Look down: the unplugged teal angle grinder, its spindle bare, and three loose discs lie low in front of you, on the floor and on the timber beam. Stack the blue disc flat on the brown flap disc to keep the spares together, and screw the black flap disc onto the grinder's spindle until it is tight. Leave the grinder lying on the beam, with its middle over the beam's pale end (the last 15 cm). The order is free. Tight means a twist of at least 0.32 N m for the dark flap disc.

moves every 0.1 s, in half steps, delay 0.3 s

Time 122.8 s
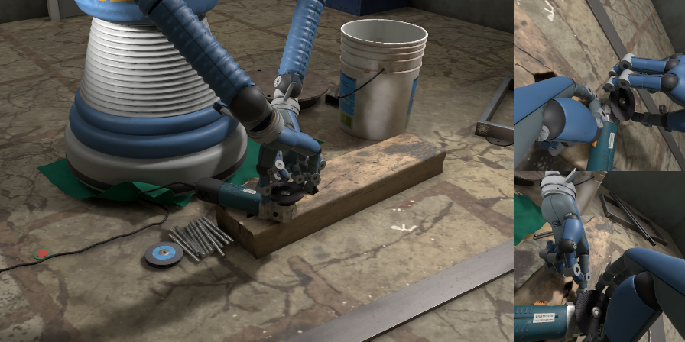C530 R520701576500600500582500558096t526512698i541633700m511634700r482564606e427560588 L504704601434526430436432535000t555376651i550325693m510435603r482440595e543586730

Rt501517500i499493500m500494499r500501496
Rt501527499i499487500m500489498r500500495
Rt501528498i499486499m500487498r500500495
Rt502528498i499485499m500486498r500500495 L495492496
Rr500500495 L492492491
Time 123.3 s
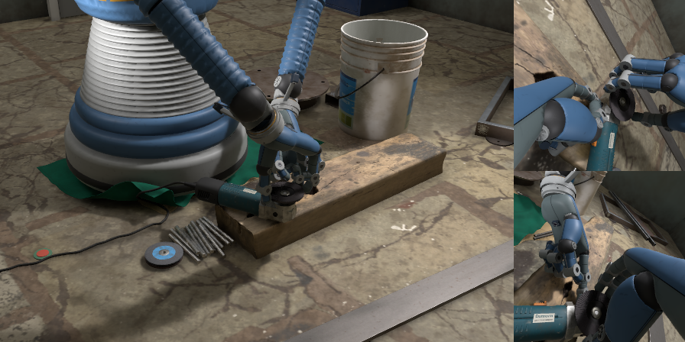C530 R520701576500600500582500558093t526513698i542632700m511631699r482565604e427560588 L504704601433526430436432535000t555376651i550324693m510435603r482440595e543586730

Rr500501496 L489492484
Rr500501496 Li501500500
Rr500501496
Rr500501496 L489490490
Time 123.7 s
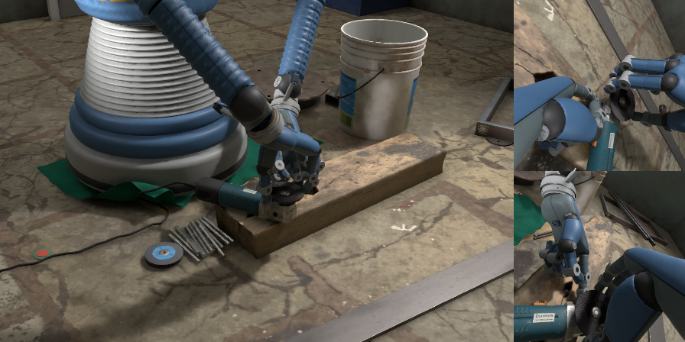C530 R520701576500600500582500558092t526513698i542631700m511630700r482565597e427560588 L504704600434526430436432535000t555376651i550324693m510435603r482440595e542586730

hold
Rr500502498
hold
Li501498499
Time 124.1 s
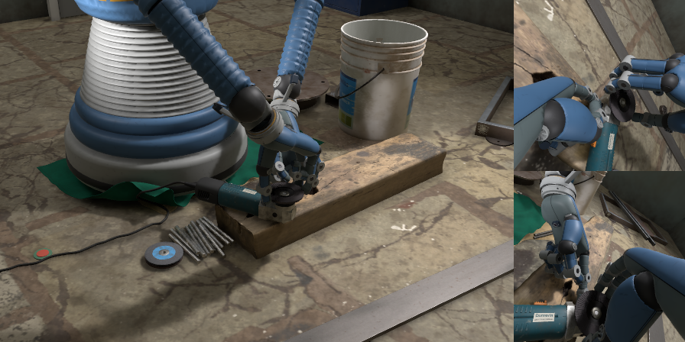C530 R520701575500600500582500558092t526512698i542631700m511630700r482567592e427560588 L504704599434527429436432534000t555376651i550325694m510435603r482440595e541587730

hold
R498494506
R496494505 L489484494497506501500i501498500
R495494503500502500500 L489482494
R496494501500514500500 Li501498500
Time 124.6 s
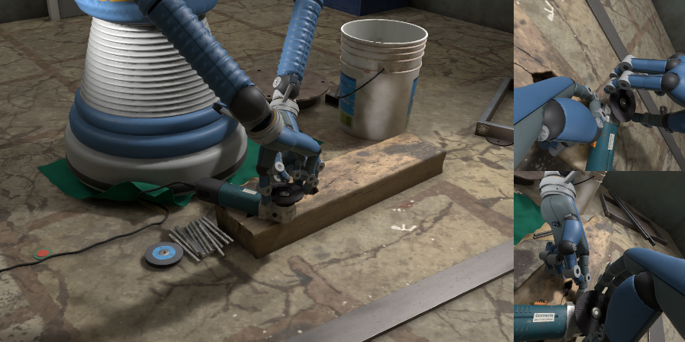C530 R520701575500600500582500558092t526512698i542631700m511630700r482568591e427560588 L504705599434527429435432534000t555376651i550325693m510435603r482440595e541587730

R496494501500528500500
R497494503500540500500 Li502498499
R497494503501552498500 L489486494
R497494503501562498500
